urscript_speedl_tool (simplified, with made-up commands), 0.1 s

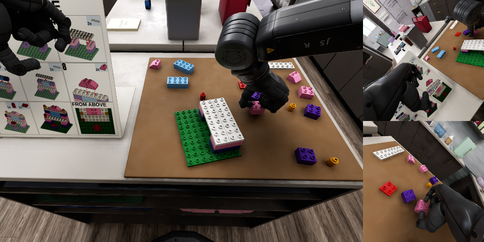R 202 358 316, 0 100 0, 100 0 6, 15, tips 17 26 107, 17 68 108, 6 44 66, -10 40 59, -21 40 53. L -210 166 247, 0 100 0, -37 0 -93, 21, tips 16 -22 107, 17 -72 108, 7 -44 74, -10 -41 66, -21 -39 59. Base. Head 2 42. Camera 387, 0 80 60, 100 1 0

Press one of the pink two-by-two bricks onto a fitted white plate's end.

right: speedl(in_tool([-0.012, -0.127, -0.149, 0.00, 0.00, -0.17]), a=5)
right: rq_move(255)
right: set_thumb([0.000, 0.000, 0.000])
right: set_index([0.000, 0.000, 0.000])
right: set_middle([0.000, 0.000, 0.000])
right: set_ring([0.000, 0.000, 0.000])
right: set_little([0.000, 0.000, 0.000])
left: speedl(in_tool([0.003, -0.001, -0.001, 0.00, 0.00, 0.00]), a=5)
left: rq_move(198)
left: set_thumb([0.000, 0.000, 0.000])
left: set_index([0.000, 0.000, 0.000])
left: set_middle([0.000, 0.000, 0.000])
left: set_ring([0.000, 0.000, 0.000])
left: set_little([0.000, 0.000, 0.000])
set_base([0.000, 0.000, 0.00])
set_head([0.00, 0.00])
